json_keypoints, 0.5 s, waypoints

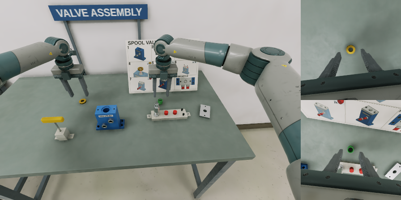R 690 -121 72, 0 0 -100, -3 -100 0, 56. L 746 316 62, 0 0 -100, -2 -100 0, 68. Camera 139 -7 560, 72 -7 -69, -10 -99 0
{"right": {"points": [689.8, -120.8, 192.0, 691.0, -83.3, 71.9, 689.0, -158.8, 72.1]}, "left": {"points": [746.2, 316.1, 181.8, 745.3, 272.1, 61.8, 747.4, 360.0, 61.7]}}

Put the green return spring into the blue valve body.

{"right": {"points": [691.6, -119.0, 152.6, 692.7, -81.5, 32.5, 690.8, -157.1, 32.7]}, "left": {"points": [746.4, 316.0, 181.5, 745.4, 272.0, 61.5, 747.6, 360.0, 61.5]}}
